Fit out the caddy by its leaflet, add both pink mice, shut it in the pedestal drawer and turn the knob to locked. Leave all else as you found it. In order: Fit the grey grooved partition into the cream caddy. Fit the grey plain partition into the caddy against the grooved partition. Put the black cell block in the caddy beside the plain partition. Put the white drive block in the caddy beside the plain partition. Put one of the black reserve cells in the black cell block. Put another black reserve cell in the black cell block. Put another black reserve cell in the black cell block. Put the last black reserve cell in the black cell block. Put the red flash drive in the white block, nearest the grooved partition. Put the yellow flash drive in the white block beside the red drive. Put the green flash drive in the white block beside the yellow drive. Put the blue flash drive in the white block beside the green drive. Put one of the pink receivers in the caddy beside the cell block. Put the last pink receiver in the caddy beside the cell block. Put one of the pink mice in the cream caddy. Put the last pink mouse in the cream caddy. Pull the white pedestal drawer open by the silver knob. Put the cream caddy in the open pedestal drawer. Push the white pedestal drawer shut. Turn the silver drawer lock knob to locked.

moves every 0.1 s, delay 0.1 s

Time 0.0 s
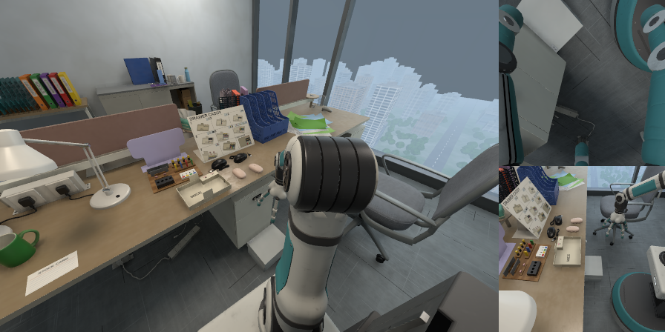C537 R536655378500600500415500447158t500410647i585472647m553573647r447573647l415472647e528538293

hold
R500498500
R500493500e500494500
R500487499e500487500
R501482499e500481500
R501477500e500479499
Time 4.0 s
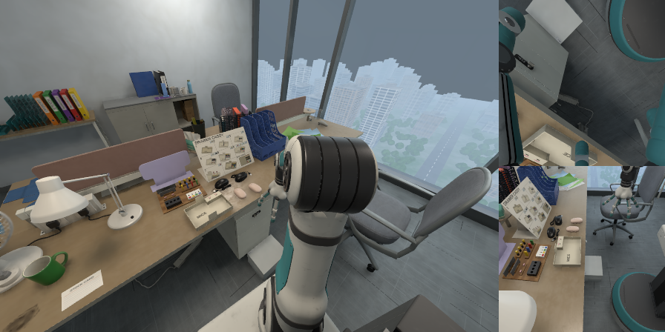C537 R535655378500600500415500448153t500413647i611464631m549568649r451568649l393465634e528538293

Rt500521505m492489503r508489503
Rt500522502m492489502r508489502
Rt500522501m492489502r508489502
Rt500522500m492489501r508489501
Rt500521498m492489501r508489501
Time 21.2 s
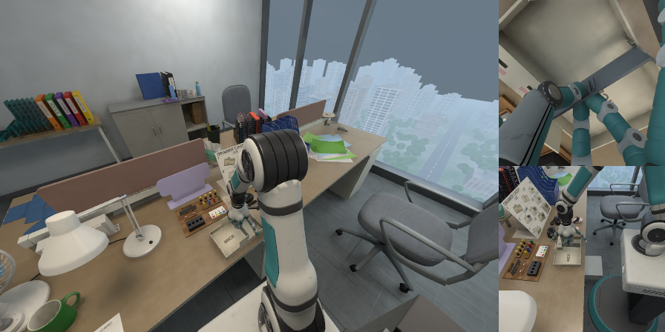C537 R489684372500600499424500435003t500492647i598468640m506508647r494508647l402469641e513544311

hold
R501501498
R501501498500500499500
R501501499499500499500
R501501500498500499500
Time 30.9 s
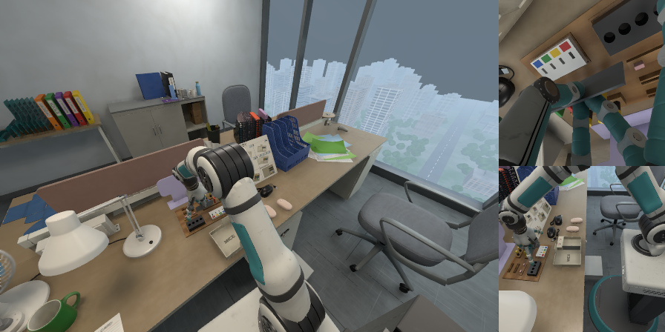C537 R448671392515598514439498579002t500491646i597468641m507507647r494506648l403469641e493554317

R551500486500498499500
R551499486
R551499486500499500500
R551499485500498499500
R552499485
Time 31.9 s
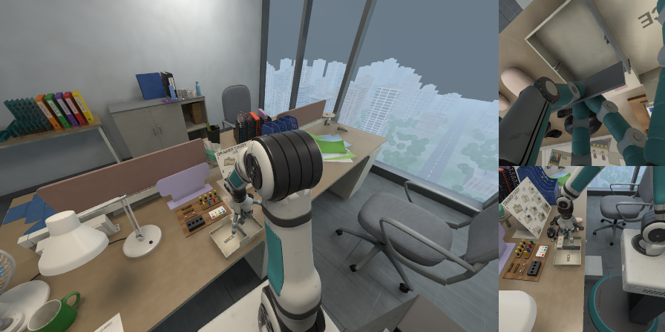C537 R498675378515598515434498575002t500491646i597468641m507507647r494506648l403469641e515541303

R507519498
hold
R500501499
hold
hold
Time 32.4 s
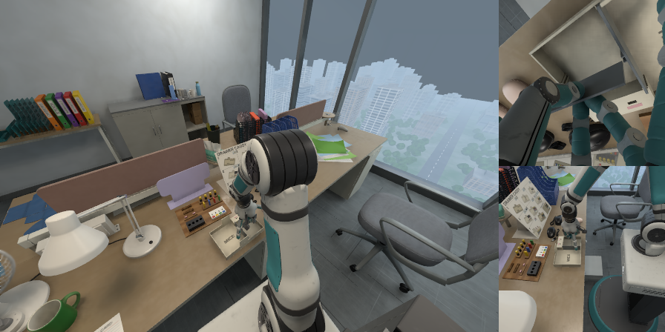C537 R501681377515598515434499575002t500491646i597468641m507507647r494506648l403469641e515542306

R501499500
hold
R500501500
R499504500501501500500
R499504500
R501503499
R501502499
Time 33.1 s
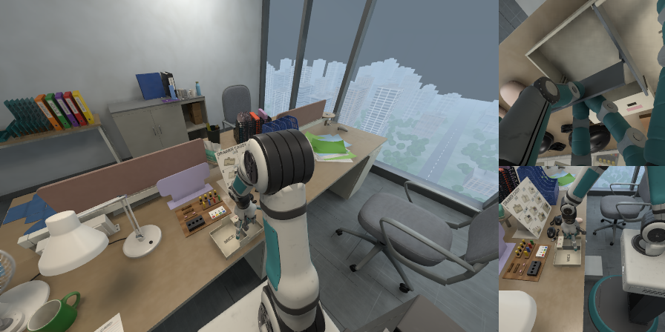C537 R501683378515598515435498576002t500491646i597468641m507507647r494506648l403469641e514543308

R501502499
R500503499
R499504499
R499503499
R501502499
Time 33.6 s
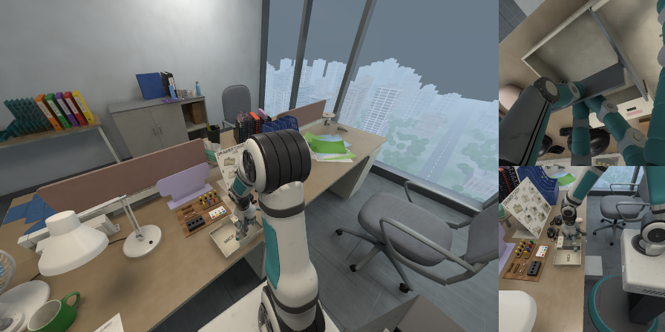C537 R500685377516598515435498576002t500491646i597468641m507507647r494506648l403469641e514543309

R502502499
R501502499
R500501500
hold
hold
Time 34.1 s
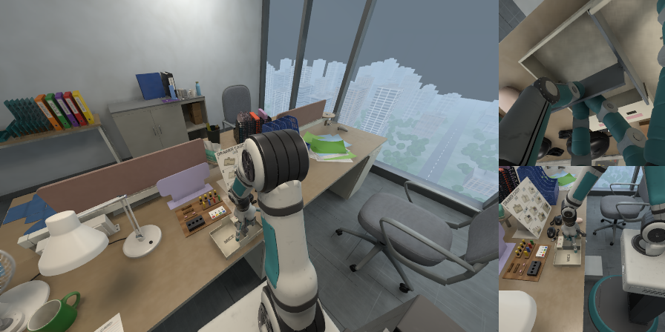C537 R500686377515598515435498576002t500491646i597468641m507507647r494506648l403469641e513544310

hold
R501501499
R502503499
R502504499
R501505499
R501505499
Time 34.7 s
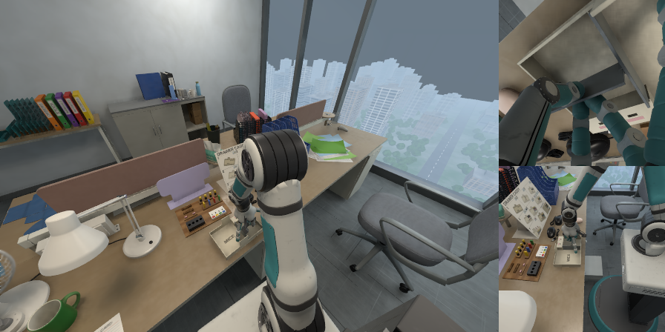C537 R501687377515598515435498576002t500491646i597468641m507507647r494506648l403469641e513544311

R501505500
R501505500
R501504499
R501503499
R501503499
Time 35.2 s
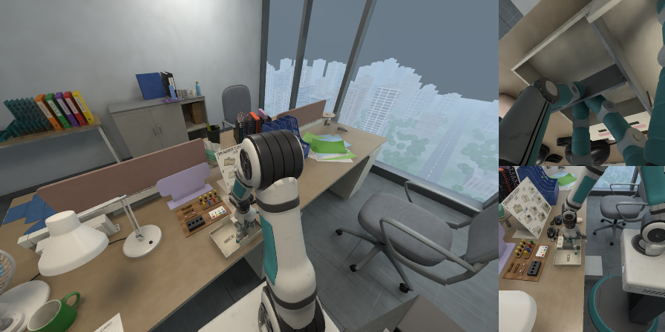C537 R501691377515598515435498576002t500491646i597468641m507507647r494507648l403469641e512546314

R501502499
R501501499
hold
hold
Rt500498500m500502500r500502500
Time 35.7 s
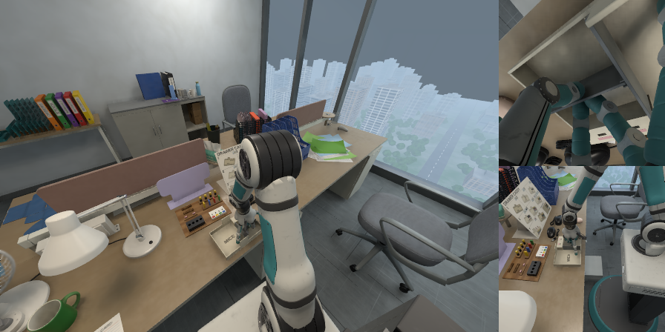C537 R501692377515598515435498576002t500491646i597468641m507507647r494507648l403469641e512546314

hold
Rt500498500m500502500
Rt500497500m500502500r500502500
hold
Rm500502500r500502500
Rt500498500r499501500
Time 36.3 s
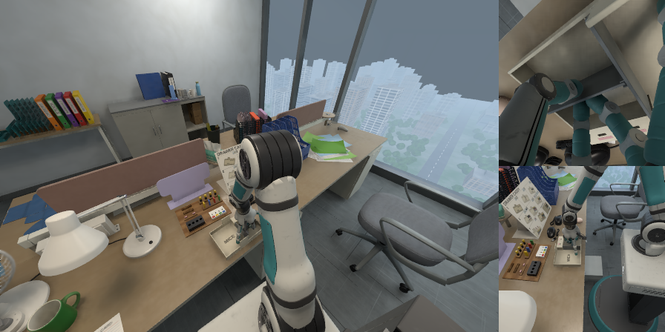C537 R501692377515598515435498576009t500487646i597468641m508510647r493510648l403469641e512546314

Rt500498500m501501500r499501500
Rt500498500m501501500r499501500
Rt500497500m501501500
Rt500497501m501501500r499501500
Rm501501500r499501500
R501497500t500500501i516495489m501502500r499502499l485495489
R500488500t500497500m503505499r497505498
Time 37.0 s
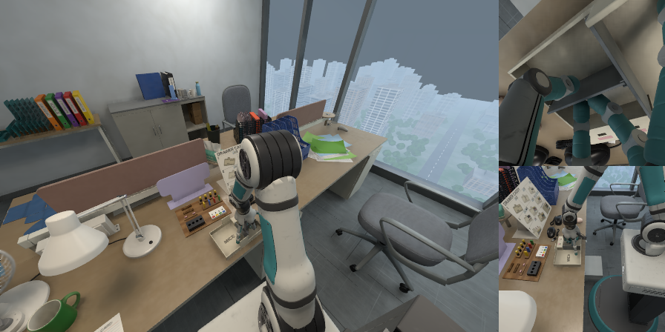C537 R501692377515598515435498576015t500482646i597468641m509511647r491511648l403469641e512546314

R499477499t500494500m505507500r495508499
R494467499t500491500m506509500r493509500
R485463501499501501500t500489500i503499497m507510500r493510500l498499498
R469475502498502502500t500489500m507510500r493510500
R455490503497502503500t500489500m507510500r493510500
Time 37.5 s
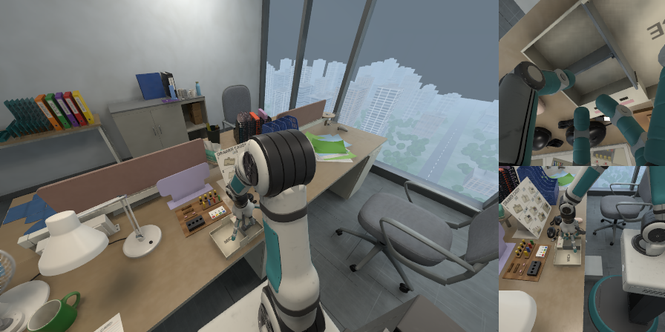C537 R497678377515598515435498576035t500474647i611464631m515520646r485520647l388464630e514542305

R449498504496502503500t500489500m507510500r493510500
R449500504496501504500t500491500m506508500r494508500
R450500503497501504500
R450499503497502504500t500498500
R450499503497502504500
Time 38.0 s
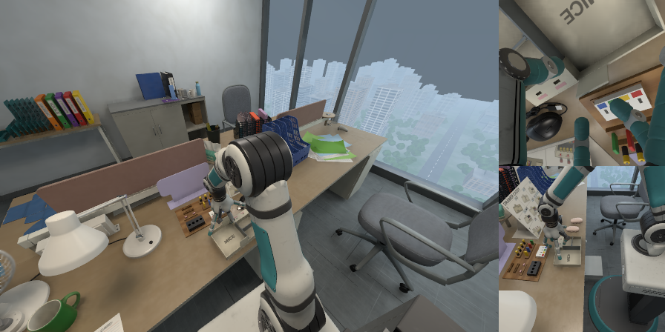C537 R470676379510599509438499579066t500458647i612463630m524533646r476533647l387463629e505546310

R450500504497502505500
R450500504497502505500
R450500504497502504500
R453506503497501504500
R459514502498501504500
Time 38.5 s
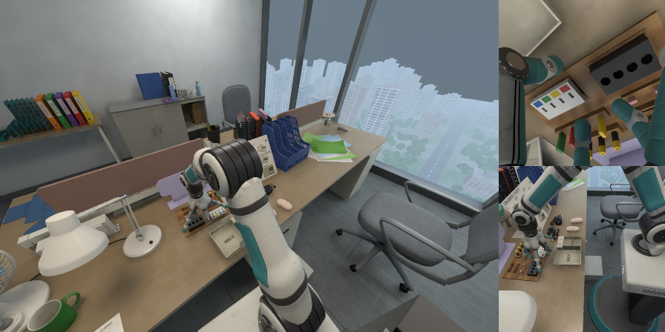C537 R441676381504600502441500581068t500458647i612463630m525534646r475534647l387463629e492554316

R476520502499501503500
R492522501
R500513500
hold
R501499500
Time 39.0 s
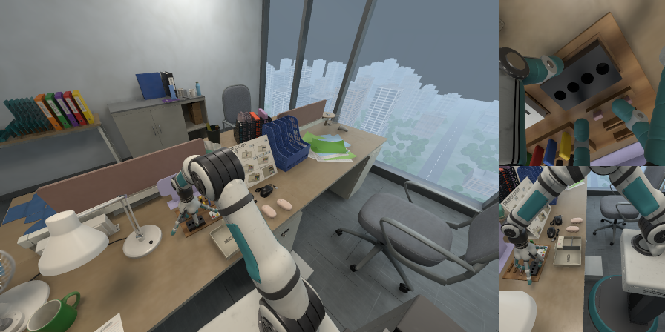C537 R429686381501600500442500582068t500458647i612463630m525534646r475534647l387463629e485561321

hold
R501500500
R502505500
R502511500
R502513501
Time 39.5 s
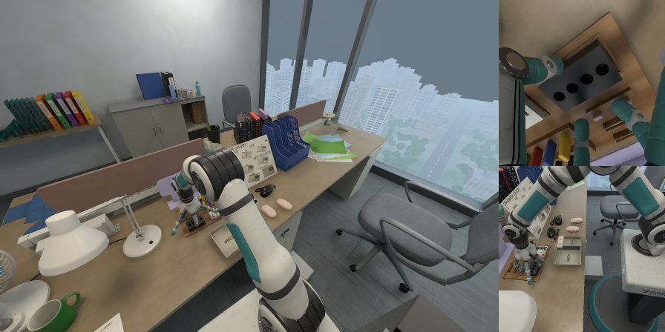C537 R429687381500600500442500582068t500458647i612463630m525534646r475534647l387463629e484562322

R501512501
R501507500
hold
hold
hold
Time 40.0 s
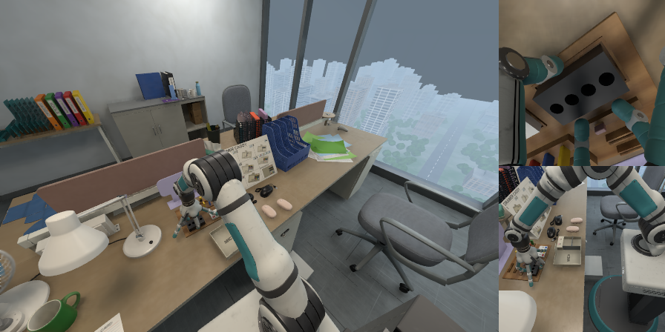C537 R429692381500600500442500582068t500458647i612463630m525534646r475534647l387463629e483564324

Rt500502500i501500499m499499500r501499500
Rt500505500m497496500r503496500
Rt500505500
Rt500505500r503496500
Rt500505500m498496500r503496500
Rt500505500m498497500r503496500
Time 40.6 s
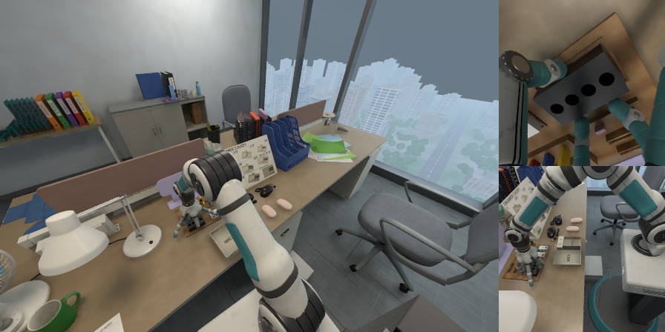C537 R429692381500600500442500582059t500463647i611464631m522531646r478530647l387463629e483564324

Rt500501500m497497500r503496500
Rt500502499m499500500r501499499
Rt500505498i501500499m499498499r502497498l501500501
Rt500509497i498501502m498496498r503495498l505502504
Ri494502505m498495498l507503506
Ri493502506l506502505
Rt500507498i493502505r502494498l506502505
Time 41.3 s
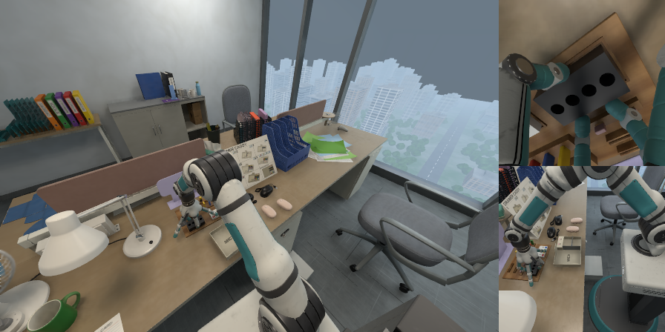C537 R429692381500600500442500582053t500467647i607465635m520528646r480529646l393465634e483564324

Ri494502504l506502505
Ri496501503l506502504
R501497500i494502504l506502504
R501487500l506502504
R501476500i498501501l506502504
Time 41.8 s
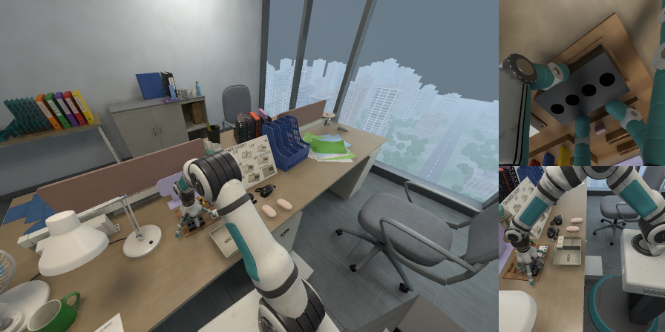C537 R429692381500600500442500582053t500466647i600468640m520528646r480528646l400468640e483564323

R503465500i499500501m499495499
R508459500499499500500i498501501
R523466500498499499500i498501501r501494498
R539478501498499498500t500507497i501500499
R549489502498498498500i499500500
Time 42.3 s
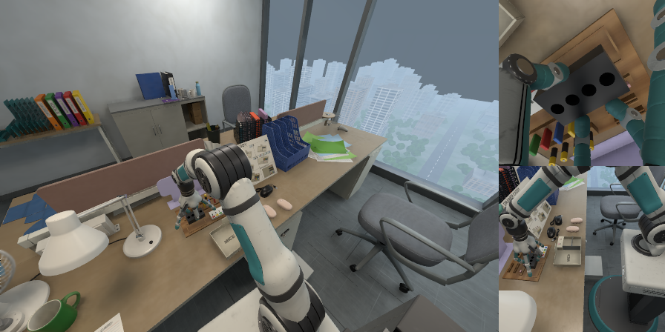C537 R434675382501600499442501581053t500466647i595469643m520528646r480528646l406470643e490556318

R552495502497498498500
R552498501497499497500i497501502
R552499501497498497500i497501502
R552499502497498497500
R552499502497498497500i499500500
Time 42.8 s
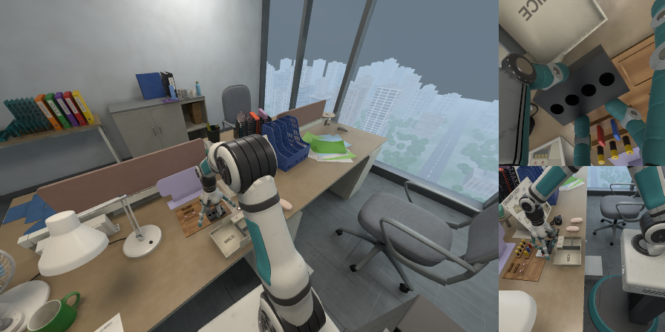C537 R461672383504600494439507579053t500466647i593470644m520528646r480528646l406470643e502550316

R552498502497498498500
R552500501497499498500
R548508501498499497500i498501500r501494499
R541517501498499497500
R525523501499499498500
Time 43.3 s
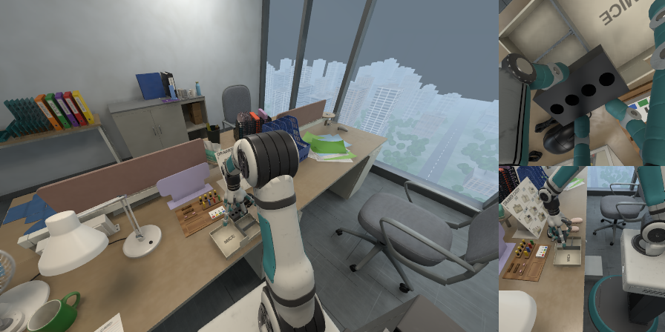C537 R489674384508599489437514577053t500466647i591470644m520528646r480528646l406470643e511547316

R510523500
R502514499
hold
hold
hold
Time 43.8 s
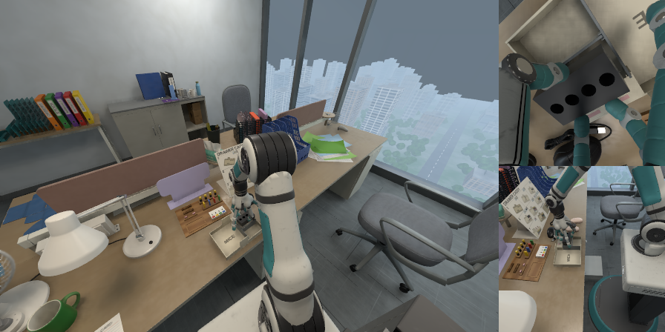C537 R496683384510599488437515576053t500466647i590471644m520528646r480528647l406470643e512550321

hold
hold
hold
R500499500i499500501m500495499
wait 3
R501504499
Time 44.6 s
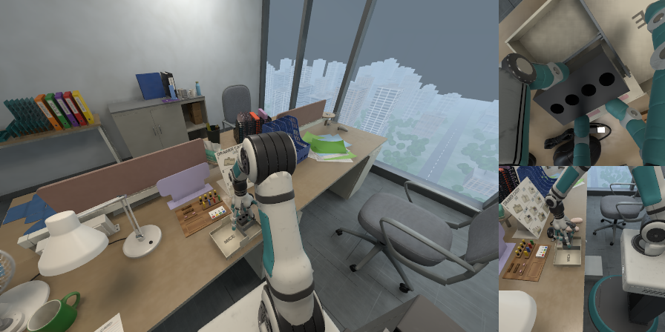C537 R495683384510599488437515576053t500466647i589471645m520528646r480528647l406470643e512550321

R501508499
R501509499
R500508499
R500508499
R501508499
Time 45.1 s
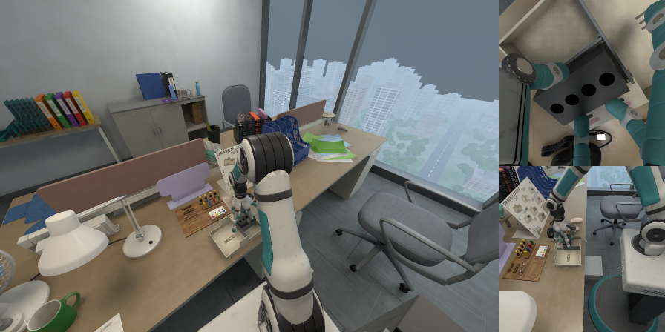C537 R495687384510599488437515576053t500466647i589471645m520528646r480528647l406470643e511552323

hold
R501501500501499500500
hold
R500499499500500500500
hold
Rt500496500m501502500r499502500
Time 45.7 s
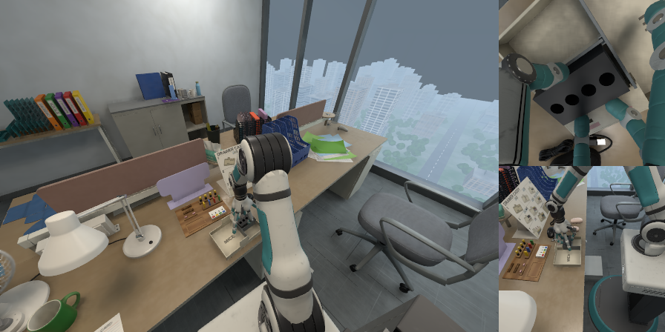C537 R495689384511599489436515575053t500466647i589471645m520528646r480528647l406470643e510552325

hold
hold
Rt500497500m501502500r499501500
Rm502502500r498502500
Rt500498500m502502500
Rm502503500r498502500
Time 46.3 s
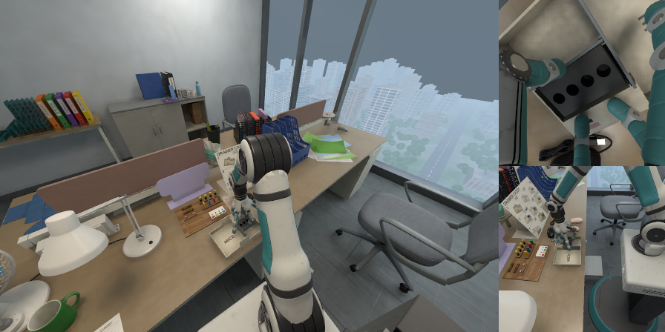C537 R495689384511599489436515575061t500461647i589471645m522531646r478530647l406470643e510552325

Rt500499500r498502500
Rr499502500
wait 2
R501489500t500498500i519494489m501501500r499502500l484495489
R499479500t500495500m503504500r497504500
R491471503501501501500t500492500m505507500r495507500
R480470507502502502500t500493500i509497493l492497493
